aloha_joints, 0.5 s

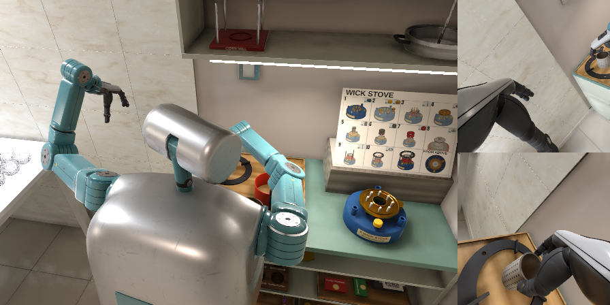R joints 81 -3 -70 55 52 -59 18, 626 85 82, 0 1 -100, 80 60 1, 33, tips 15 12 124, 15 78 125, 6 44 71. L joints 68 67 -2 107 74 -115 18, 432 449 357, 0 0 -100, -100 0 0, 96, tips 15 12 123, 21 -106 124, 4 -106 125. Torso joints 271. Base. Camera -368 -271 940, 74 26 -62, 32 -95 -2
[1.186, 1.162, -0.042, 1.862, 1.283, -2.015, 0.315, 1.00, 0.015, 0.012, 0.123, 0.021, -0.106, 0.124, 0.004, -0.106, 0.125, 1.405, -0.049, -1.222, 0.957, 0.907, -1.038, 0.322, 0.35, 0.015, 0.012, 0.124, 0.015, 0.078, 0.125, 0.006, 0.044, 0.071, 0.271, 0.000, 0.000, 0.000]

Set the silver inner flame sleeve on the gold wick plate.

[1.180, 1.162, -0.039, 1.864, 1.283, -2.013, 0.315, 1.00, 0.015, 0.012, 0.123, 0.021, -0.106, 0.124, 0.004, -0.106, 0.125, 1.464, -0.029, -1.262, 0.990, 0.967, -1.057, 0.353, 0.20, 0.016, 0.029, 0.122, 0.017, 0.061, 0.122, 0.006, 0.044, 0.066, 0.272, 0.000, 0.000, 0.000]
